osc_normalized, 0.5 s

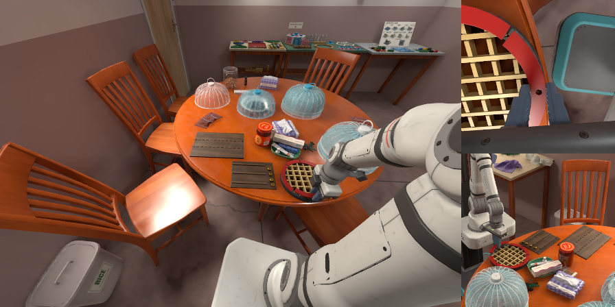R 369 -68 49, 0 0 -100, -98 -21 0, 19. Camera 1 171 597, 66 18 -73, 26 -96 0

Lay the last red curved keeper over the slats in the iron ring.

[0.000, -0.001, -0.052, 0.000, 0.000, 0.000, 1.00]
